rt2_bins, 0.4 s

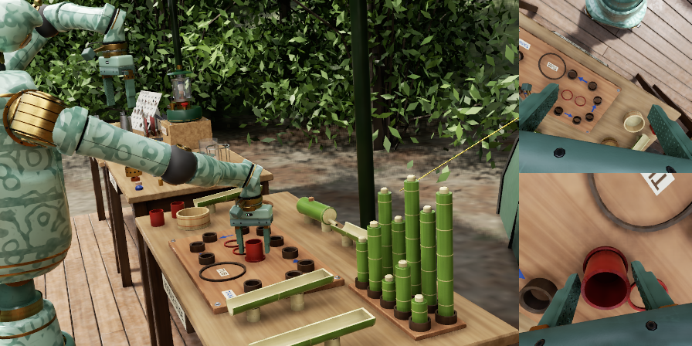R 586 -229 48, 1 1 -100, -65 76 0, 62. L 348 -17 480, 0 0 -100, 0 100 0, 110. Base. Camera -407 -1575 660, 59 77 -23, 78 -62 -8

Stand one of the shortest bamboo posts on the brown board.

0 128 128 153 128 128 128 112 128 128 128 128 128 128 0 128 128 128
